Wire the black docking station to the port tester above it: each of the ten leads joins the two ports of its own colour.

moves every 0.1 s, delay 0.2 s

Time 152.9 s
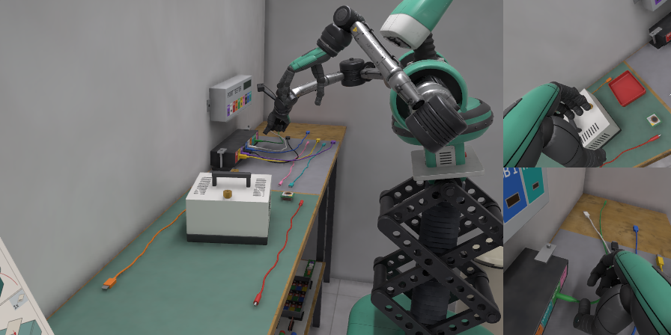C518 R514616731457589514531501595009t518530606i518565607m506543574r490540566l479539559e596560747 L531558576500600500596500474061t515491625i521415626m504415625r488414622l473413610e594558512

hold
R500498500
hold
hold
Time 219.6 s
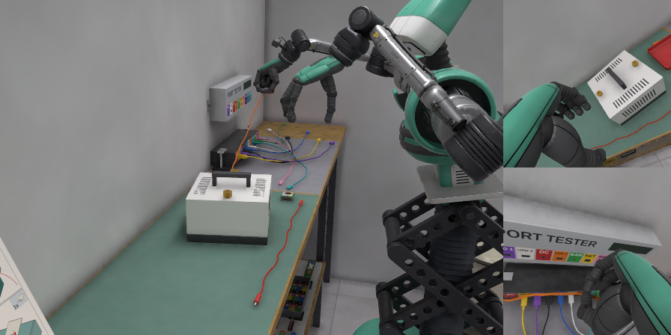C518 R511575698485597483426500567000t518539607i520552609m506545563r490543556l478542551e615548718 L531558526500600500598500481061t515491625i521415626m504415625r488414622l473413610e598558467

B498495500
B498495500
B497495499
B497495499
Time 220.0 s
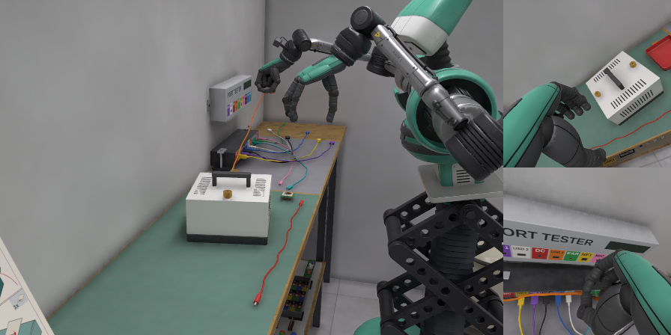C518 R512575700485597483426500567000t518539607i520552609m506545563r490543556l478542551e617548720 L532558528500600500598500481061t515491625i521415626m504415625r488414622l473413610e599558469

B498495500
B498495500
B498495500
B497495500
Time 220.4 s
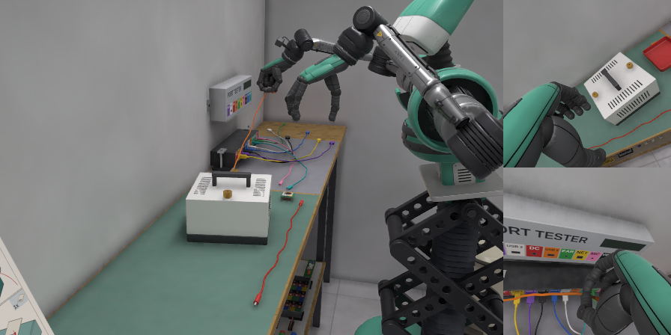C518 R514575702484597483426500567000t518539607i520552609m506545563r490543556l478542551e618548722 L533558530500600500598500481061t515491625i521415626m504415625r488414622l473413610e600558470

B497495500
B497495500
B498495500
B498496500
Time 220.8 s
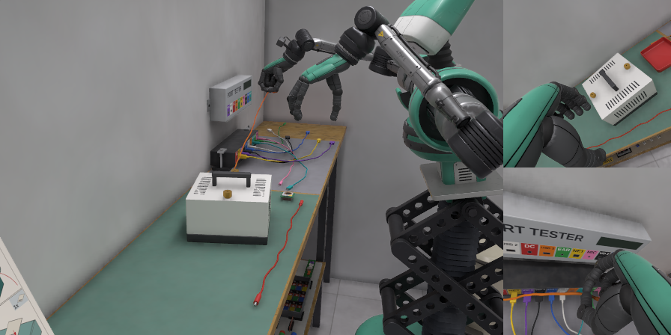C518 R515575704484597483426500567000t518539607i520552609m506545563r490543556l478542551e620548724 L535558532500600500598500481061t515491625i521415626m504415625r488414622l473413610e602558472

B498496500
B498496500
B498495500
B498496499
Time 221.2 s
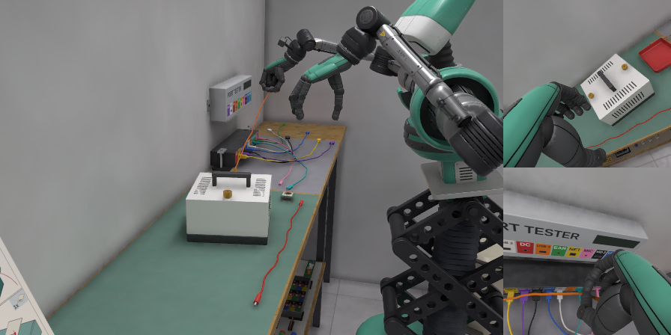C518 R516575705485597483426500567000t518539607i520552609m506545563r490543556l478542551e621548725 L536558533500600500598500481061t515491625i521415626m504415625r488414622l473413610e603558474

B498496500
B498497500
B498497500
B499497500
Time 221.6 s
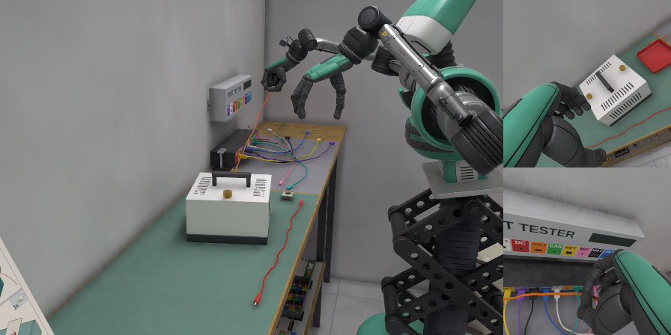C518 R517576707485597483426500567000t518539607i520552609m506545563r490543556l478542551e622548727 L537558535500600500598500481061t515491625i521415626m504415625r488414622l473413610e604558475

hold
B499498500
hold
B499498500
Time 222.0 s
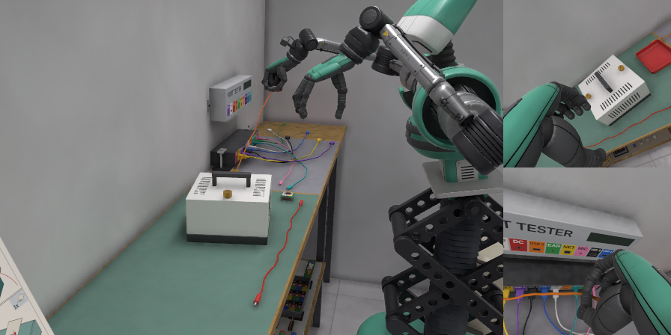C518 R518576708485597483426500567000t518539607i520552609m506545563r490543556l478542551e623548728 L538558536500600499598500481061t515491625i521415626m504415625r488414622l473413610e605558476

hold
hold
hold
hold
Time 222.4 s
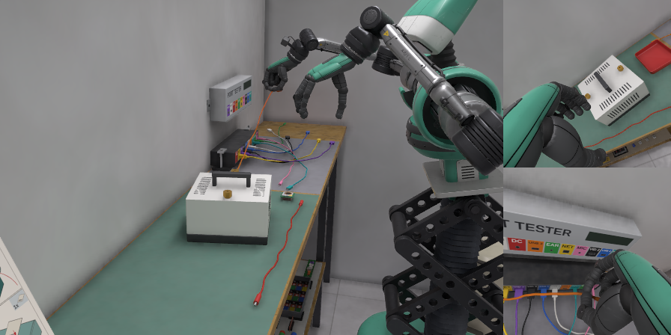C518 R518575709484597483426500567000t518539607i520552609m506545563r490543556l478542551e623548728 L538558536500600499598500481061t515491625i521415626m504415625r488414622l473413610e605558477

hold
B499499500
B499498500
B499498500
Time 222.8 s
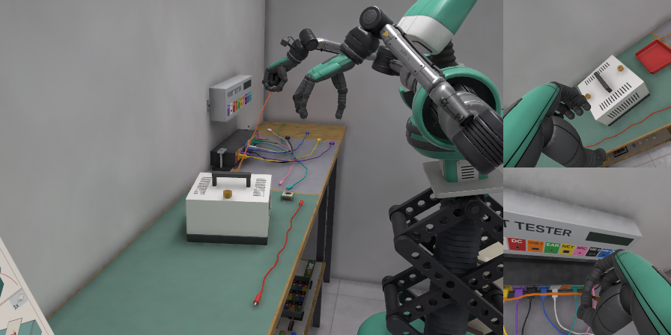C518 R518575708485597483426500567000t518539607i520552609m506545563r490543556l478542551e623548728 L538558536500600500598500481061t515491625i521415626m504415625r488414622l473413610e605558477

B499498500
B499497499
B498497500
B498497500
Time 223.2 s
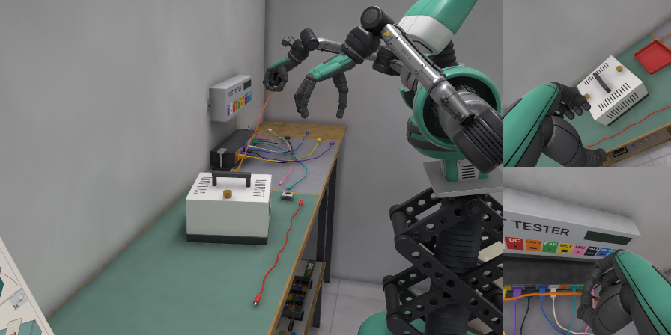C518 R519575709485597483426500568000t518539607i520552609m506545563r490543556l478542551e624548729 L539558537500600500598500481061t515491625i521415626m504415625r488414622l473413610e606558478

B498496500
B498496499
B498496500
B498496500
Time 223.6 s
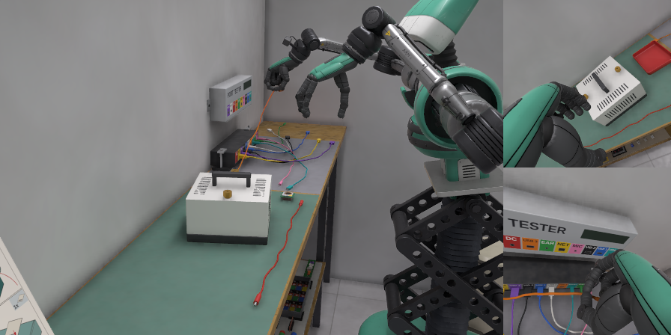C518 R520575711484597483426500568000t518539607i520552609m506545563r490543556l478542551e625548731 L540558539500600500598500481061t515491625i521415626m504415625r488414622l473413610e607558479

B498495500
B498495500
B498495500
B498495500
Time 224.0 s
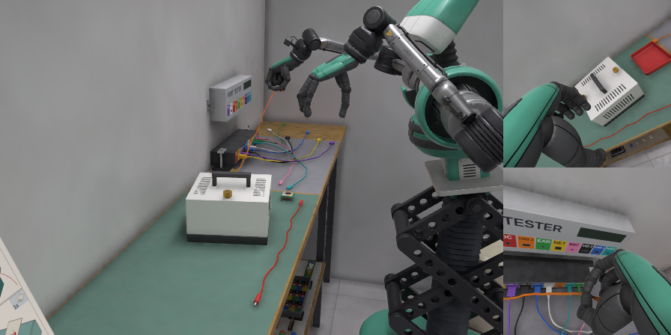C518 R521575713484597483426500568000t518539607i520552609m506545563r490543556l478542551e626548732 L541558540500600500598500481061t515491625i521415626m504415625r488414622l473413610e608558481

B497495500
B497495500
B497495500
B498495500
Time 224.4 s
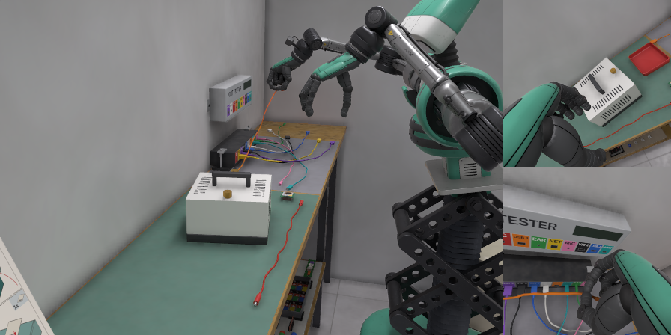C518 R523576714485597483426500568000t518539607i520552609m506545563r490543556l478542551e628548734 L542558542500600500598500481061t515491625i521415626m504415625r488414622l473413610e609558483

B498495500
B498495499
B497496499
B497496500
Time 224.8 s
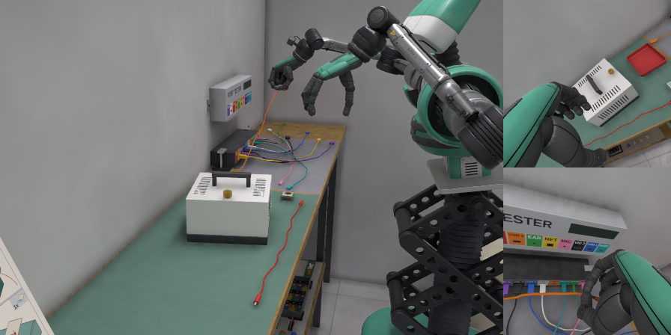C518 R524576717485597483426500568000t518539607i520552609m506545563r490543556l478542551e629548736 L544558544500600500598500481061t515491625i521415626m504415625r488414622l473413610e611558485

B498496500
B498495500
B498496500
B498496500
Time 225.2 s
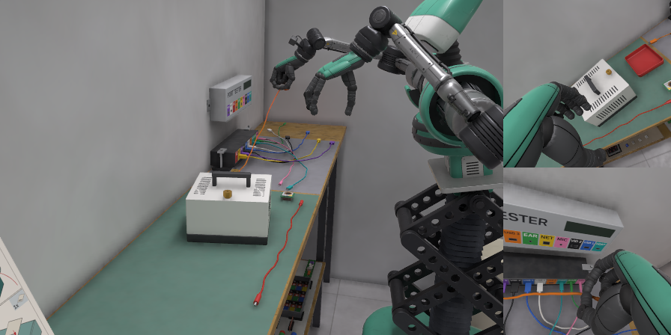C518 R526575718484597483426500568000t518539607i520552609m506545563r490543556l478542551e630548738 L545558546500600500598500481061t515491625i521415626m504415625r488414622l473413610e612558486

B499497500
B499497500
B498497500
B498497500
